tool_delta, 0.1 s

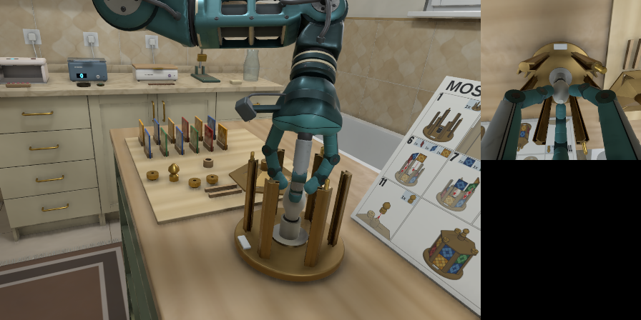R 98 217 425, 0 100 1, 19 0 98, 29, tips 0 -22 152, 20 12 152, -20 12 152. Base. Camera 324, 3 39 92, 100 -7 0

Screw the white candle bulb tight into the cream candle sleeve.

R500501500500500500501t500498500i501500500m500500500 B500500500
